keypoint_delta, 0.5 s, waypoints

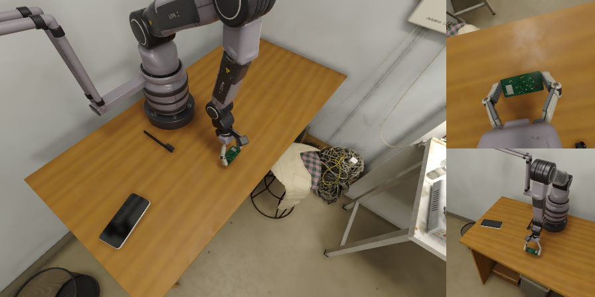R 70 600 370, 27 94 -20, -59 0 -80, 74. Camera 648, 5 84 55, 100 -6 0

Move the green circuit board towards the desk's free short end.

R407490331496499479488505520
